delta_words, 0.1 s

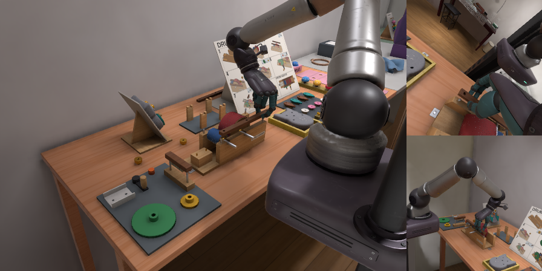R 189 441 878, -4 100 -3, 68 0 -73, 11, tips 15 33 124, 24 59 125, 6 59 125, -10 43 56, -22 42 51. Base. Camera 556, 0 52 86, 100 0 0

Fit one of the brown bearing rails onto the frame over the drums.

R left 1 tipaway 0 close 11t503524490i498488496m500487494r500500500l501499501 B500500500
